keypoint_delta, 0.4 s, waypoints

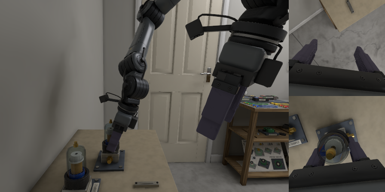R -97 275 550, -34 94 0, 2 0 100, 57. L 129 91 279, -20 97 15, 61 0 79, 94. Base. Camera 344, 1 19 98, 100 -4 0

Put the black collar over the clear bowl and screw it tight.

R486500467476500578565500527 L500500500500501500499500500 B500500500
